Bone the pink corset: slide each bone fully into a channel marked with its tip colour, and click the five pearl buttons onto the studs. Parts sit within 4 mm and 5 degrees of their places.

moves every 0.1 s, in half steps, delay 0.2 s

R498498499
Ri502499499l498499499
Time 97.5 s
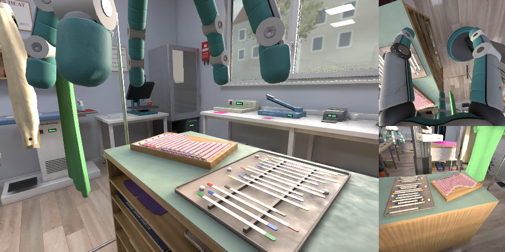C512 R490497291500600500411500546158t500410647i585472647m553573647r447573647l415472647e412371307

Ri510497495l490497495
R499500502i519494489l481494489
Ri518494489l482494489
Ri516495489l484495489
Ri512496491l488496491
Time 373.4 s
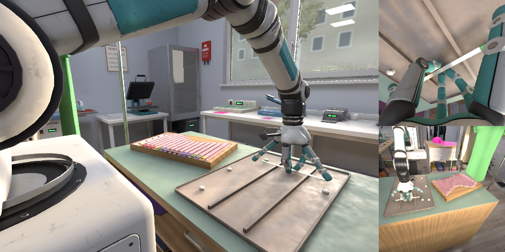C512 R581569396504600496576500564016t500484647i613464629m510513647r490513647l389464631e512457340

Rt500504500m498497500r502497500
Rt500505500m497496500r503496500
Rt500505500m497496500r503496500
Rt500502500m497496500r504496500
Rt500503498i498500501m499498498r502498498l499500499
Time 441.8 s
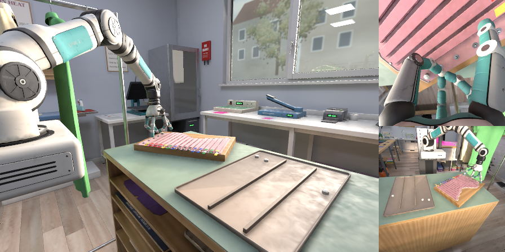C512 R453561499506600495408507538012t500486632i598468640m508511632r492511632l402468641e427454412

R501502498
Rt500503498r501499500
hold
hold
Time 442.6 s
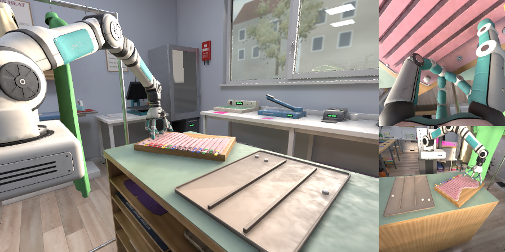C512 R453564499506600495408507538012t500486632i599468640m509511632r492511633l402468640e428456413

R501506496i504499497m499500500r499500500l496499497
R501504496i504499497l497499497
Rl498499498
Rt500500501i503499498r501499499l497499498
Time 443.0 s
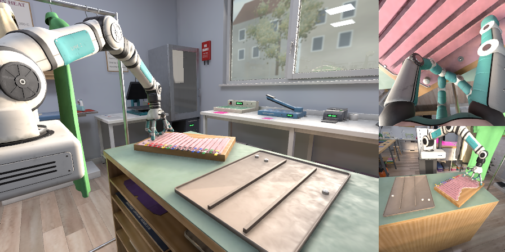C512 R453565499506600495408507538012t500486631i603466637m509512633r492511632l397467637e428457414

R499500498
hold
hold
hold
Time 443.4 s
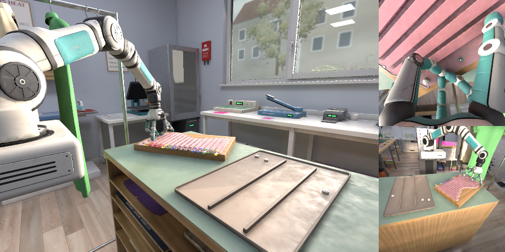C512 R453566499506600495408507538012t500486631i606465635m509512633r492511632l394465635e428457414

Rm499500500r499500500
Rt500499500m500501500
Rm501501500r499501500
Rt500498500m501501500r499502500
Rt500498501m501502500
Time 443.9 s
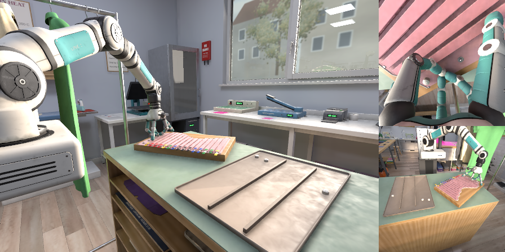C512 R453566499506600495408507538013t500486631i606465635m509512633r491511632l394465635e428457414

Rt500494501m503504500r497505500
Rt500492501i503499497m503505500r497505500l497499497
Rt500495501i505498496l495498496
Ri505498495l495498495
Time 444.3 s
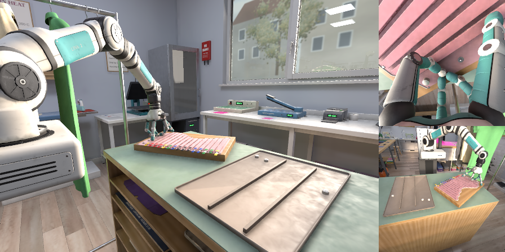C512 R453566499506600495408507538023t500480632i607465635m511516633r489515632l393465634e428457414

R499490498t500500501i504499497m501500500l496499497
R494476500501500502500
R485472502505500505500l497499497
R474482506508500508500l498499498
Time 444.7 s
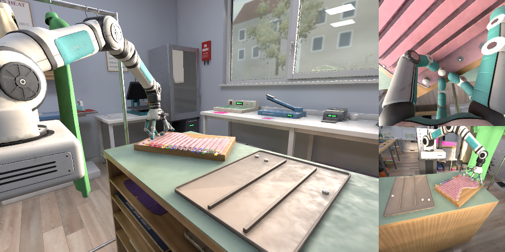C512 R452564499505600495408506538027t500478633i612464630m513517633r488517632l389464631e427456413

R476496506508500508500
R487504501
R497510497i500500499l499500499
R499514498
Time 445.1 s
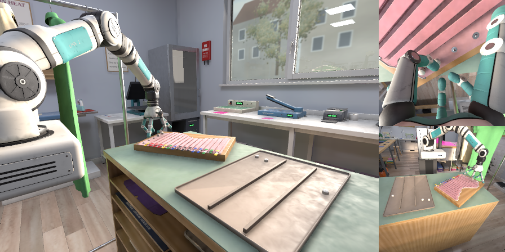C512 R448563501500600500407501538027t500478633i612464630m513517633r488517632l388463630e427454412

R499514498
hold
Ri500500501
Rl498499498
